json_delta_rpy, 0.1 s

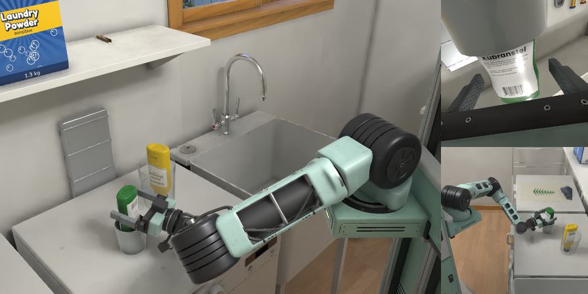R 779 -337 1001, 92 -32 21, 32 95 0, 105. Camera 539 613 1694, -1 -88 -48, -100 1 0

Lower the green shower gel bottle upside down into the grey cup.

{"arm": {"grip": 1.00}}
